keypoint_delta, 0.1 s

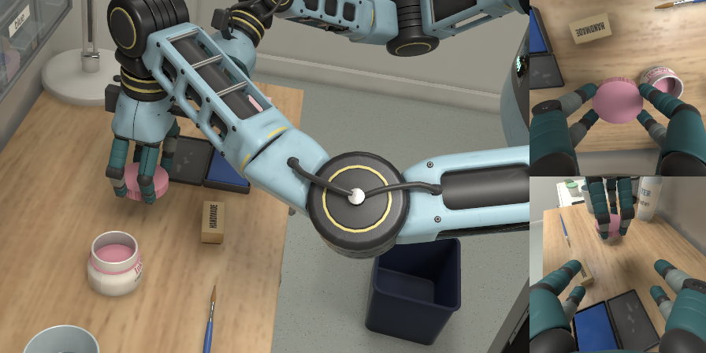R -29 568 806, -40 53 -75, -88 0 47, 85, tips 19 -51 131, 19 51 131, -19 50 131, -19 -51 131. L -82 580 673, -1 100 0, -22 0 -98, 47, tips 19 31 131, 19 -32 131, -19 -32 131, -19 32 131. Camera 691, 8 64 76, 99 -13 0

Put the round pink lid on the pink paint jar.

R481521438504497498496497502t500500500i500500500m500500500r500500500 L482499448513500514492499487t499496499i500508499m500508499r500492499
